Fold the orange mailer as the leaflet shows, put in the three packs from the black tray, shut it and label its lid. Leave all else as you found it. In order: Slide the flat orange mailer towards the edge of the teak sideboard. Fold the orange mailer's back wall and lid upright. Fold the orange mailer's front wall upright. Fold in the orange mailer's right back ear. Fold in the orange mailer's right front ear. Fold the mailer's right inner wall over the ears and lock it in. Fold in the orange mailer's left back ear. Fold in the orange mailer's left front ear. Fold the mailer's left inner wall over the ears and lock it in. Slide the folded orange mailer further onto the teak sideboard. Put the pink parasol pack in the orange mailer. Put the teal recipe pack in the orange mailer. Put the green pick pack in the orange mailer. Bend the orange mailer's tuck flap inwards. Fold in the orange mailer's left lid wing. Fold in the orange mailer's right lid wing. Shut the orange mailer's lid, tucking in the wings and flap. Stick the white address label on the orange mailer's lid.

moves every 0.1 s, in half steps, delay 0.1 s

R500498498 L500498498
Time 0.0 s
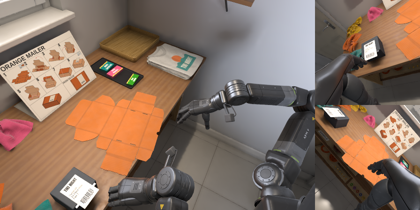C547 R555664380500600500402500520096t515488623i521606624m504606625r487607622l472604602e657621380 L499668307500600500598500480096t515512623i521394624m504394625r487393622l472396602e516635224

R502492498 L502492498
R502482496e502502512 L504482498e500504506
R504468496500500502500e502496520 L504466496500500502500e502502508
R504454498e500484524 L504454496e508492510
R504446498e498474522 L504446498e510482510
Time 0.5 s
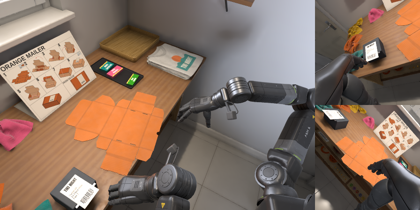C547 R556659380499600500402499520096t515488623i521606624m504606625r487607622l472604602e657621382 L499663307499600500598501480096t515512623i521394624m504394625r487393622l472396602e516635225

R502440498e494470520 L502442498e512476512
R500446496e494470518 L500448498e512474510
R498454498e496468514 L498454498e512472506
R498456498e496468512 L498456498e512472506
R500458498e498470512 L500460498e510474506
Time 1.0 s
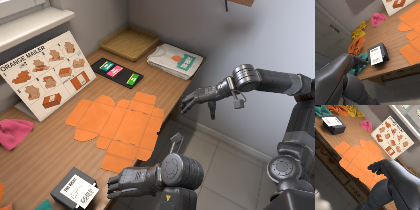C547 R556646380499600500402499520096t515488623i521606624m504606625r487607622l472604602e656614386 L500650307499600500598501480096t515512623i521394624m504394625r487393622l472396602e519629227

R500458496e498468512 L500460498e510472506
R500454498e496464510 L500456498e510470506
R498454498e494464510 L500454498e510470506
R498454498e494466510 L500456498e510472508
R498454496e494466510 L498456498e508472508
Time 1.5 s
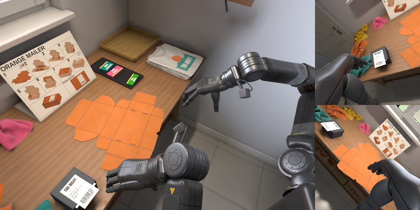C547 R556635380499600500402499520096t515488623i521606624m504606625r487607622l472604602e655605389 L500639307499600500598501480096t515512623i521394624m504394625r487393622l472396602e521621228

R498454498e494466510 L498456498e508474510
R498458498e494468510 L498458496e508478510
R498462498e496466508 L500464498e508482510
R498474496500500498500e496476506 L500476498500500498500e506494512
Re496490504 Le506508512
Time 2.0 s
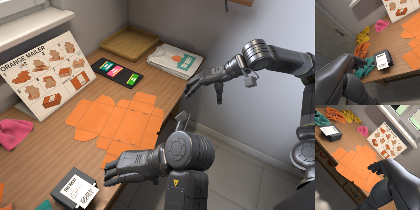C547 R555625380499600500402500520096t515488623i521606624m504606625r487607622l472604602e654596391 L499629307499600500598500480096t515512623i521394624m504394625r487393622l472396602e523615230

hold
hold
L500496498
hold
hold
R500496498 B501499499
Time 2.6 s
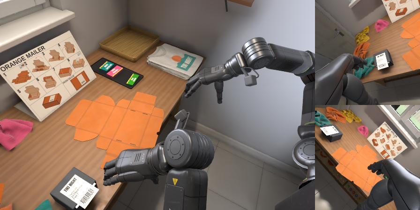C547 R555624380500600500402500520096t515488623i521606624m504606625r487607622l472604602e653595392 L499629307500600500598500480096t515512623i521394624m504394625r487393622l472396602e524616231

B503494497
B506487494
B509478491
B513471487
B516464483
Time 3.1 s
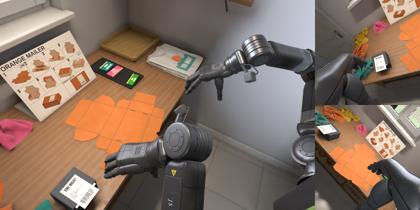C547 R556624385500600500402500521096t515488623i521606624m504606625r487607622l472604602e654595397 L499629313500600500598500479096t515512623i521394624m504394625r487393622l472396602e522616238

R498500506500500500500 L498500504500500500500 B519459481
B521453479
B523449477
R500498498 B523446475
B525442473
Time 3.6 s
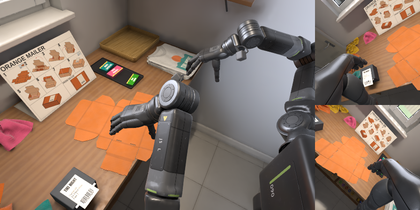C547 R560624414500600500404500528096t515488623i521606624m504606625r487607622l472604602e659595417 L497629346500600500596500472096t515512623i521394624m504394625r487393622l472396602e516616269

B525441473
B526441473
B525442473
B525443474
B524446475
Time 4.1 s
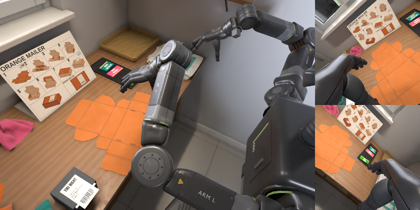C547 R569624452500600500407500537096t515488623i521606624m504606625r487607622l472604602e667595445 L500629391500600500593500463096t515512623i521394624m504394625r487393622l472396602e510616311

B523449477
B520454479
B518459482
B515467485
B512474488
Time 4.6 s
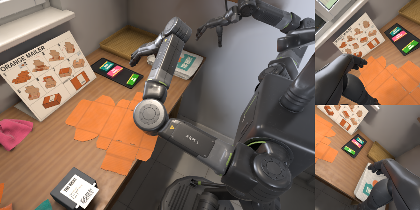C547 R578624481500600500410500544096t515488623i521606624m504606625r487607622l472604602e676595468 L504629425500600500590500456096t515512623i521394624m504394625r487393622l472396602e509616347

B509481490
B505488494
hold
hold
hold
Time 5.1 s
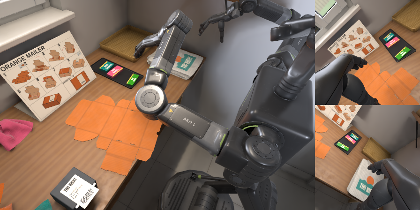C547 R583625493500600500412500547096t515488623i521606624m504606625r487607622l472604602e680595476 L508629440500600500588500453096t515512623i521394624m504394625r487393622l472396602e509616359

hold
hold
L498504496
L480526460496498498500e475494458
L459550420494496496500e453482411
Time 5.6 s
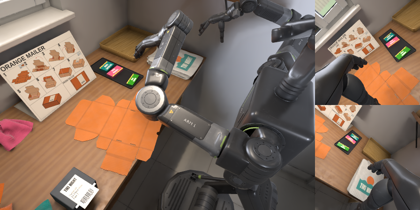C547 R583624493500600500412500547096t515488623i521606624m504606625r487607622l472604602e680595476 L508629439500600500588500453096t515512623i521394624m504394625r487393622l472396602e509616359

L447562399494496494500e449470385
L447568395492496494500e461490392
L449566399492496494500e471520400
L453568403492496494500e479538408
L451568401490496494500e485540404
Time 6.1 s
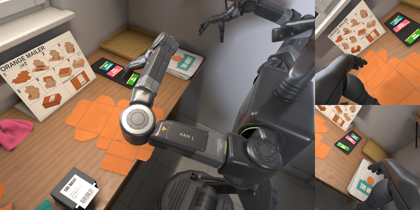C547 R583624492500600500412500547096t515488623i521606624m504606625r487607622l472604602e680595476 L496644417504600494590494456096t515512623i521394624m504394625r487393622l472396602e499615334

L449566399490496494500e493536408
L449566401492496494500e499532408
L449568401492494496500
L449568399492494496500
L449568399490496496500
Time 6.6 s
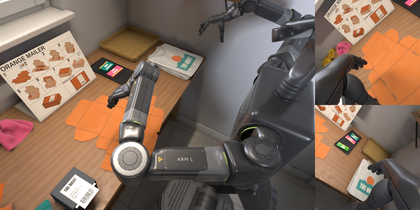C547 R583624493500600500412500547096t515488623i521606624m504606625r487607622l472604602e680595476 L484662392509599487591486460096t515512623i521394624m504394625r487393622l472396602e497624310

L451570401490496494500
L453574405492496494500
L461580426494496496500
L475588452
L488594476
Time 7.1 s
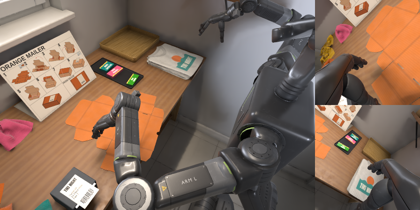C547 R583624493500600500412500547096t515488623i521606624m504606625r487607622l472604602e680595476 L472681368514597480591480465096t515512623i521394624m504394625r487393622l472396602e502631291

L496586492
L500556500
hold
hold
hold
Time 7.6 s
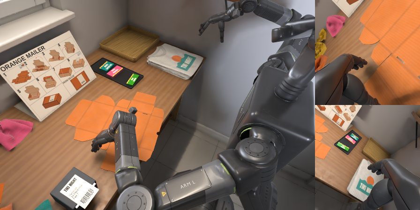C547 R583624493500600500412500547096t515488623i521606624m504606625r487607622l472604602e680595476 L471698365514597479591479465096t515512623i521394624m504394625r487393622l472396602e504638289

hold
hold
L498498498
hold
hold
L500498498
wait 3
R496502502
R492506508498500502500e496514508
R486512514496500502500e490524516
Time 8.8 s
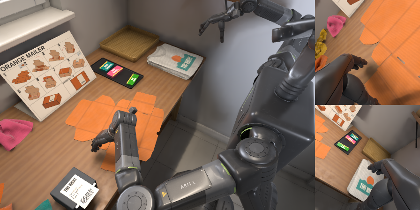C547 R583624493500600500412500547096t515488623i521606624m504606625r487607622l472604602e680595476 L471697365514597479591479465096t515512623i521394624m504394625r487393622l472396602e504638289

R480518520494502504500e482536524
R474528526494502504500e478544528
R466536528492500504500e470552532
R458544531490500504500e462558534
R450552529490500504500e452566539
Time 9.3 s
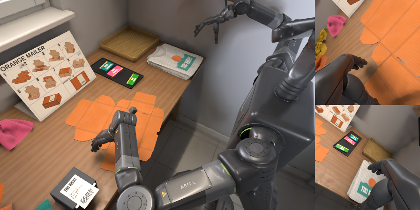C547 R577630498497600495412500548096t515488623i521606624m504606625r487607622l472604602e675604482 L471697365514597479591480465096t515512623i521394624m504394625r487393622l472396602e504638289

R440562527490500502500
R430570521492498500500
R420580511492496498500
R410584499492494496500e408576527
R406586489494492494500e402568519
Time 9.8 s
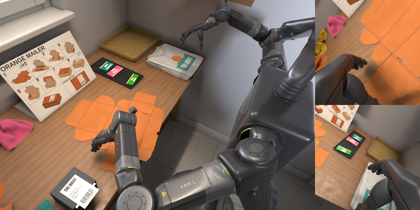C547 R561647504496599485411503546096t515488623i521606624m504606625r487607622l472604602e659623491 L471697365514597479591480465096t515512623i521394624m504394625r487393622l472396602e504638289

R400586475496492492500e394564511
R396584461498490490500e388560503
R393580447502488490500e384554495
R393576437506484490500e384546487
R397570427508484490500
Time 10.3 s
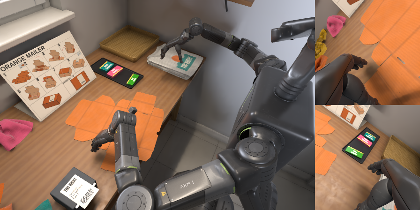C547 R536669498505598481409512538096t515488623i521606624m504606625r487607622l472604602e632639493 L471698365514597479591479465096t515512623i521394624m504394625r487393622l472396602e504638289

R403560423510484490500
R409552419514482490500
R417542419516482490500
R425534419516482492500
R435526425516484494500
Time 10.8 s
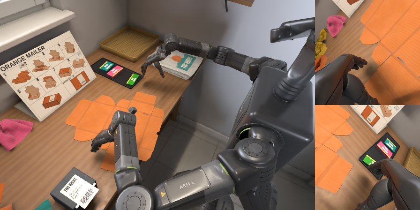C547 R512685479517598492405519526096t515488623i521606624m504606625r487607622l472604602e604647486 L470697365514597479591479465096t515512623i521394624m504394625r487393622l472396602e504638289

R445518433516486496500e432498463
R455514441514488498500
R463508450512490498500
R474506462510492498500
R482502472508494500500
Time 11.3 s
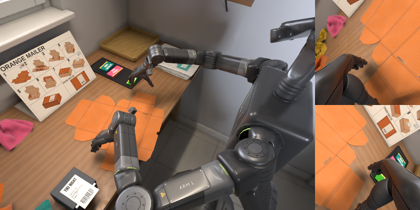C547 R498690463522597507404521517096t515488623i521606624m504606625r487607622l472604602e587647476 L470698365514597479591479465096t515512623i521394624m504394625r487393622l472396602e504638289

R492500486504496500500
R498498494
hold
hold
hold
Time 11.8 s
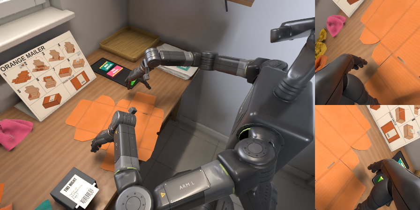C547 R495691460523597511403521514096t515488623i521606624m504606625r487607622l472604602e583647473 L470698365514597480591479465096t515512623i521394624m504394625r487393622l472396602e504638289

hold
R504496500
hold
R504496500
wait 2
R504520498 L504518498
R504544498 L506538498
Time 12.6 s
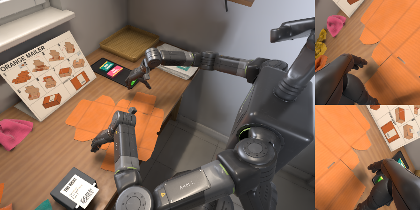C547 R495691459522597511403521514096t515488623i521606624m504606625r487607622l472604602e583647473 L470698365514597480591479465096t515512623i521394624m504394625r487393622l472396602e504638289

R504558496 L508546498
R504554496500498502500 L506536500
R504550498 L506528500
R504544498 L504518500
R502530498
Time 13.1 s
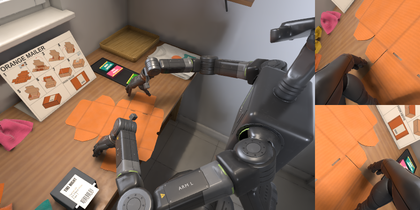C547 R496704459522597511403520513096t515488623i521606624m504606625r487607622l472604602e585653472 L471707365514597479591479465096t515512623i521394624m504394625r487393622l472396602e505642289

R502520500 L502502500
R502508500
R502502500
hold
hold
R508500494 L510498502
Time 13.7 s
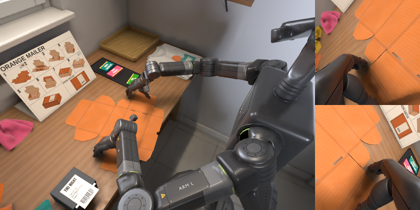C547 R496708459521597511403520513096t515488623i521606624m504606625r487607622l472604602e585655471 L471708365513597480592480465096t515512623i521394624m504394625r487393622l472396602e505643289

R514498488 L516498504m500499500
R518498486 L522498506
R518498486 L522498506
R522498490500502500500e510500508 L520498502m501501501
R528498492500506500500e514498512 L516498500500504500500
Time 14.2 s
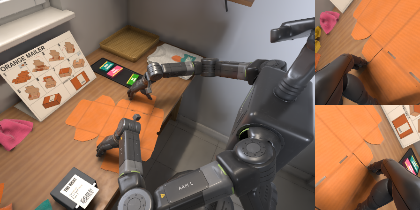C547 R498708456521597511403520513096t515488623i521606624m504607625r487607622l472604602e587656471 L475708366514597480592480465096t515512623i521394624m503393625r487393622l472396602e505643289

R538498490500508498500 L516498496500508500500
R548498485500510498500 L518498496500510498500
R554498485500510500500 L520498496500510498500m501502500
R556500485500512500500 L522498496500512500500e500492492
R554500485500512500500 L522498496498512500500
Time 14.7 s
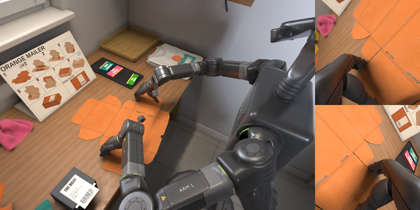C547 R508708453522597510404520520096t515488623i521606624m504607625r487607622l472604602e593657475 L478708365513597479589480460096t515512623i521394624m504393626r487393622l472396602e506643287

R554500485500512498500 L520498498500512500500m500501500
R552498485500510498500 L520498498500510498500
R554498483498510498500 L520498498500510500500m499500500
R554500483498510500500 L520498498500512500500m499499500
R552500483500512500500 L520498498500512500500
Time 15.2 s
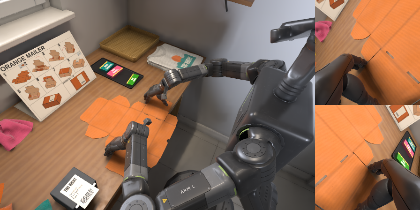C547 R522708449523597507407520530096t515488623i521606624m504607625r487607622l472604602e602660478 L484708364510597477584480450096t515512623i521394624m504394625r487393622l472396602e506642285

R544500485500510498500i500499500 L518498498500508500500
R532500488500506498500 L514498500500506500500
R518500494 L508500500
R508500498
hold
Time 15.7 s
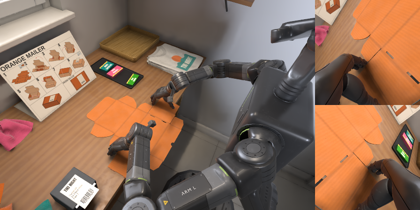C547 R530708446523597506409520536096t515488623i521606624m504607625r487607622l472604602e607662479 L487708364509597477581480445096t515512623i521394624m504393625r487393622l472396602e507642283

Rm500498500
hold
R502488500t500505501i500490501m500493500r500495500l500496502e496488504 L500484500t500495501i500505501m500506500r500506500l500504502
R500468502t500511501i500484501m500489500r500489500l500492504 L498460500t500489501i500511501m500511500r500511500l500508504
R494456486498496502500t500512501i500485501m500487500r500488500l500493504 L492432508t500488501i500499500m500512500r500512500l500507504
R485464454496484506500t500513500i500494500m500487500r500488500l500495502 L488418522502498498500t500487500m500512500r500512500l500505502
R479478422494474510500t500504500i500496500m500498500r500491500l501494503 L483406544506496498500t500498500i500499500m500499500r500504500l501504502
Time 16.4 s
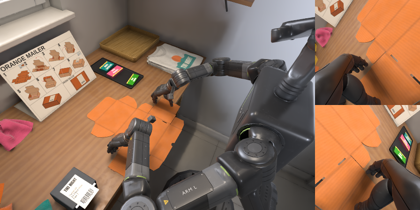C547 R530703444523597506408520534076t515500624i521589625m504593625r488595622l472597606e606659480 L485699365509597477581480445084t515500624i521397625m504406625r488405622l472403606e506639283

R475490406494470514500t501518500i500488500m500496500l501493503 L475398562508492498500t500490501i500515502m500501500r500503500l501504502
R475496400492470514500t500503500i500498500m500497500 L473394572508492498500t500497500i500503501m500503500r500502500l500507502e471466562
R475500400492468514500t500515499i500493500m500493500l500497501 L473392574508492498500t500497500i500501499r500505500l500503501e471456572
R475500398492468514500t499495499i500505500m500498500 L473392576508492498500t500500499i500503498m500505500l500503501
R477500400492468514500t500494500e464514466 L473396578508492496500i500508499m500504500
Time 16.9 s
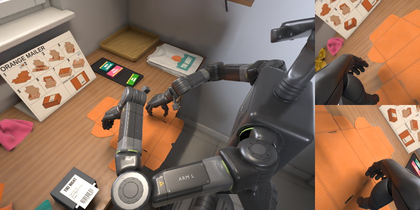C547 R522701420510599505401510507053t515515624i521581625m504586625r488588622l473588609e597663473 L479674381512598484584481449070t515493625i521404626m504411625r488413622l472410609e500631296

R477502402492470512500t500492500l499502499e466512466 L471406584510492496500i500509499
R477508410492470512500 L469418592508492498500t500484499i500505500m500505499
R483520430494478510500 L471436602506494498500t500499500i500501500m500501500
R494536464l499504499 L471454610t500503500i500501500
R502542488498496502500 L471472614500498500500
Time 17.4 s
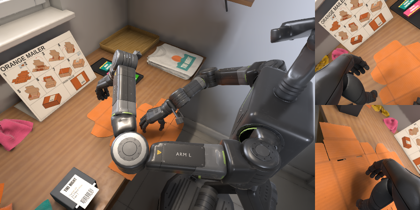C547 R516704398500600500401500483064t515507624i521586625m504586625r488587622l473586610e589667464 L471653405517598491586481453057t515486624i521413625m504416625r488414622l473412609e497621319

R502534502l500503499 L471486616498500500500
R502520502500500502500l501500500 L475494610
R502508500502502504500l500499500 L479498594500500500500
R504508500504500506500 L481500578
R506508498504500508500m500501501l500501500 L483500560e551472587
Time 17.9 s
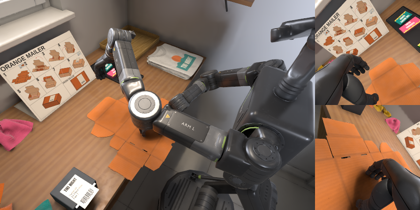C547 R516710398498600501402498483064t515507624i521586625m504586625r488587622l473588610e591670462 L464651432519598490586479454062t515491624i521414625m504415625r488414622l473412609e504615351

R506510498508500514500l499504499 L490500532500500502500
R508510498512502520500 L494498508
R510512498516502524500l500501500
R510512498516500528500t500501501m500502501
R510514498516500530500e528520496
